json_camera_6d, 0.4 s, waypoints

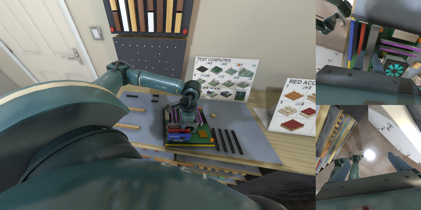R 503 323 141, 0 71 70, 69 50 -51, 110. L 125 96 531, 1 71 70, 2 -70 71, 23. Base. Head 46 44. Camera 545, 0 -71 -70
{"right": {"position": [0.503, 0.323, 0.141], "rotation": [0.721, -0.486, 0.495, 0.693, 0.505, -0.514], "gripper": 0.110}, "left": {"position": [0.125, 0.096, 0.531], "rotation": [-1.000, -0.007, 0.016, 0.016, -0.700, 0.714], "gripper": 0.023}, "base": [0.000, 0.000, 0.000], "head": [0.805, 0.775]}

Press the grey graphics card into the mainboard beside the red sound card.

{"right": {"position": [0.504, 0.322, 0.141], "rotation": [0.721, -0.485, 0.495, 0.693, 0.505, -0.514], "gripper": 0.110}, "left": {"position": [0.125, 0.083, 0.518], "rotation": [-1.000, -0.009, 0.016, 0.017, -0.703, 0.711], "gripper": 0.023}, "base": [0.000, 0.000, 0.000], "head": [0.802, 0.775]}
